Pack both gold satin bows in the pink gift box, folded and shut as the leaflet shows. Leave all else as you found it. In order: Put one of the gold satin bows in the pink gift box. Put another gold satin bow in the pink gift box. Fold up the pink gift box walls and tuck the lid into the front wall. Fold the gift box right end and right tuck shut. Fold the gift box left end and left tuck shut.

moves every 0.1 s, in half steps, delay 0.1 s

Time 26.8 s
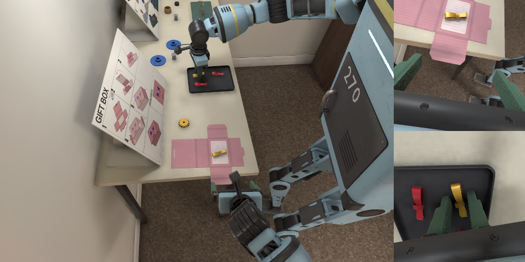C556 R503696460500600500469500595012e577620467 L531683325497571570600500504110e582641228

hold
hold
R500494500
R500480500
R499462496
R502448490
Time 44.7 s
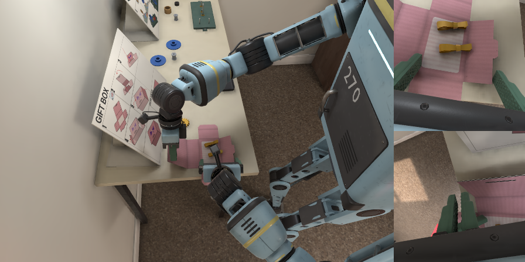C556 R478673345499593462496538593008e545625407 L524694350501570571600494504110e571650253

R439488497500504511500
R449506496500504511500 L504502499
R469512499500504508500
hold
hold
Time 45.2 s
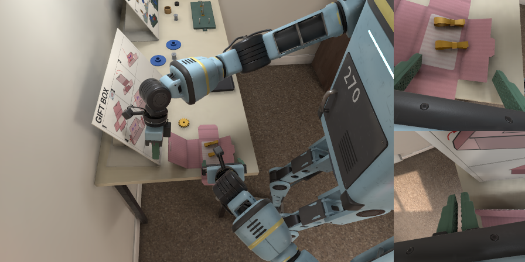C556 R469673344491592462496538593008e542619401 L525694350500570571600494506110e573651252

hold
R510528499 L499508499
R518552499500498497500 L497516497
R520554500500498494500 L500516497
R516538499500498497500 L500514497500498497500
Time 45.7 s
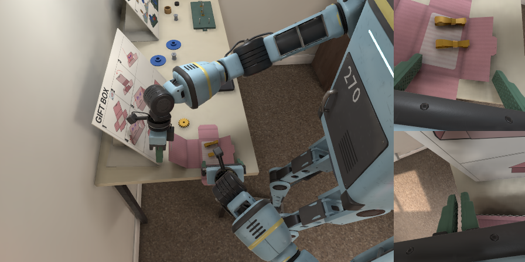C556 R472682344494592462496538593008e544622400 L525695350499569572600495506109e573651252

R516522499501498496500 L500514497
R518506502500498494500 L500514497497500494500
R525486501500496492500 L500514497497500491500
R534478504502496490500e504506530 L500512497
R532480502500498494500 L497512497497500491500
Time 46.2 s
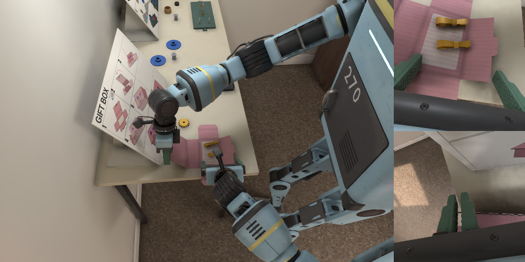C556 R479681345500593463495537593008e545625403 L524695350500569573600494506109e573651252

R530490502499498496500 L496512496496500490497
R531498501 L496510496496500484500
R530500502 L494506497498500477493
R532508502 L494504497499500473500
R532518502 L494504497499500473497
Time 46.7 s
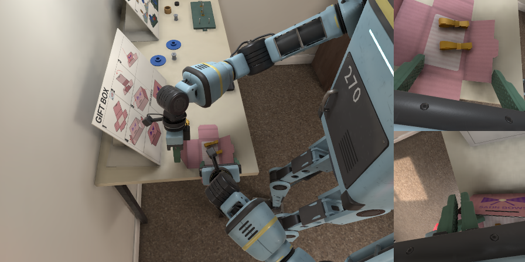C556 R488681345502593463495537593008e549630411 L522694350510568573598480505100e569650254

R534526501 L494504497499498473500
R528520501 L492504497498500474496
R521522502 L492508497498500477500
R508526500 L492510497498500480495
R493532501 L492512497496500484500
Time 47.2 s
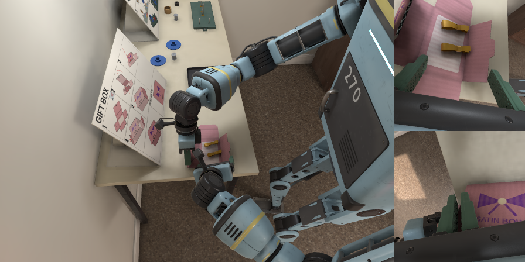C556 R494687345502593462495538593008e554636414 L520692350521564574593464505090e564648258

R480536500 L494514497497500489494
R476530498 L494516497
R479522498 L497518497497498500495
R489512500 L497524497494498514500
L503526497494500525496
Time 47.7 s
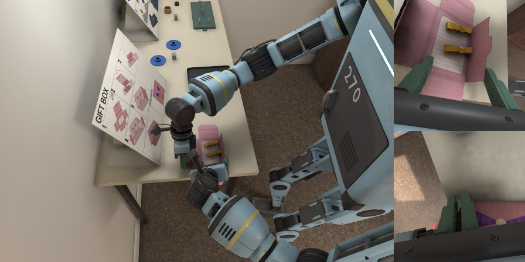C556 R490694345502593463495538593008e552635408 L519693350517566573595469505074e564648258

R497500500 L501530499494500531500
L503528497495500530500
L501526499495500527500
L500526497495500524491
hold
